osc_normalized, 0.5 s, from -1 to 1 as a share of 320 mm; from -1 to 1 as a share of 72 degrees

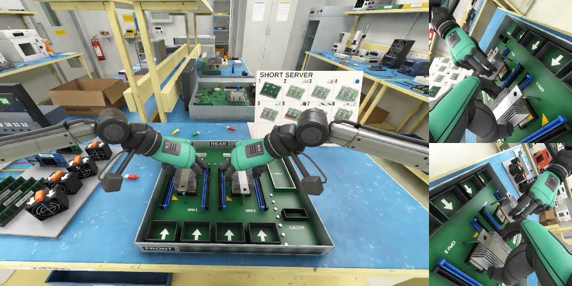R 457 -75 84, 32 -1 -95, 0 100 -1, 50, tips 15 13 124, 25 79 126, 6 79 126, -10 43 56, -22 42 50. L 464 81 86, 33 -2 -94, 2 100 -1, 50, tips 15 -14 124, 24 -79 126, 6 -79 126, -10 -43 56, -22 -41 51. Base. Camera 159 0 432, 79 0 -61, 0 -100 0

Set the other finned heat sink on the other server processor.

[0.014, -0.006, 0.000, 0.000, -0.013, -0.014, 0.26, 0.000, 0.000, 0.000, 0.000, 0.000, 0.000, 0.000, 0.000, 0.000, 0.000, 0.000, 0.000, 0.000, 0.000, 0.000, 0.000, 0.001, -0.012, 0.014, -0.020, -0.007, 0.27, 0.000, 0.000, 0.000, 0.000, 0.000, 0.000, 0.000, 0.000, 0.000, 0.000, 0.000, 0.000, 0.000, 0.000, 0.000, 0.000, 0.000, 0.000]
